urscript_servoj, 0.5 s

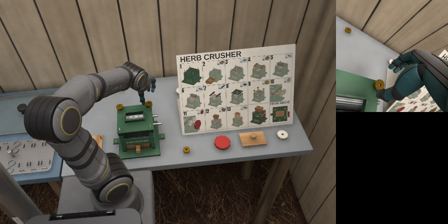R joints 61 -18 39 135 25 24 -16, 406 -100 176, 0 1 -100, 93 -38 0, 51, tips 13 7 104, 18 71 105, 3 71 105. Torso joints 531. Base. Camera -371 -164 956, 66 0 -75, -6 -100 -5
servoj([1.0617, -0.3182, 0.6880, 2.3512, 0.4351, 0.4219, -0.2833])
rq_move(93)
set_thumb([0.013, 0.007, 0.104])
set_index([0.018, 0.071, 0.105])
set_middle([0.003, 0.071, 0.105])
set_torso([0.531])
set_base([0.000, 0.000, 0.0000])

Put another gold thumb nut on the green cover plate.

servoj([0.6411, 0.3588, 0.4393, 1.8810, 0.5747, 0.5147, -1.1928])
set_index([0.018, 0.070, 0.106])
set_middle([0.003, 0.072, 0.105])
set_base([0.000, 0.000, -0.0003])
